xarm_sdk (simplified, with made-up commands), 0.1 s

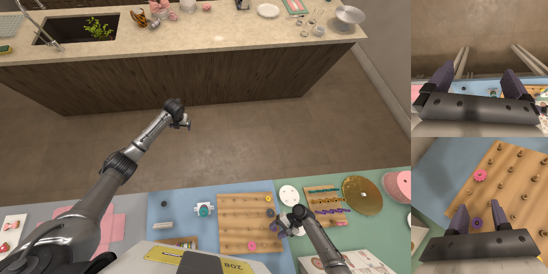R 85 -391 109, -61 52 -60, 64 77 0, 45. L 542 201 272, 0 0 -100, 0 -100 0, 94. Base. Camera 215 8 1003, 36 5 -93, 15 -99 0
right.set_servo_cartesian([84.9, -390.8, 109.4, 179.7, -53.1, 140.3])
right.set_gripper_position(411)
left.set_servo_cartesian([542.4, 201.4, 272.5, 180.0, 0.0, 0.0])
left.set_gripper_position(850)
base.move(0.0, 0.0, 0.0)

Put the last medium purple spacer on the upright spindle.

right.set_servo_cartesian([81.0, -411.6, 89.4, 180.0, -53.0, 140.2])
left.set_servo_cartesian([542.5, 201.9, 272.6, 180.0, 0.0, 0.0])
base.move(-0.1, 0.3, 0.0)
